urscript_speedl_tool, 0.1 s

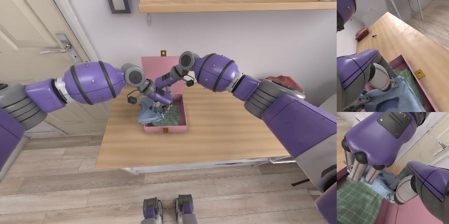R -32 437 406, -7 100 6, -100 -6 -5, 2, tips 15 35 125, 21 52 126, 4 52 126, -13 47 122. L -27 437 308, -6 100 1, -100 -6 -5, 2, tips 14 -37 125, 21 -53 126, 4 -54 126, -13 -49 122. Base. Head -5 55. Camera 1308, 0 82 57, 100 0 0

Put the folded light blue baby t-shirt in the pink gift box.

speedl(in_tool([0.004, -0.058, 0.049, -0.09, 0.04, 0.00]), a=5) # right
rq_move(255) # right
set_thumb([0.000, 0.000, 0.000]) # right
set_index([0.000, 0.000, 0.000]) # right
set_middle([0.000, 0.000, 0.000]) # right
set_ring([0.000, 0.000, 0.000]) # right
speedl(in_tool([-0.001, -0.072, 0.043, 0.00, 0.05, 0.05]), a=5) # left
rq_move(255) # left
set_thumb([0.000, 0.000, 0.000]) # left
set_index([0.000, 0.000, 0.000]) # left
set_middle([0.000, 0.000, 0.000]) # left
set_ring([0.000, 0.000, 0.000]) # left
set_base([0.000, 0.000, 0.00])
set_head([0.00, 0.00])
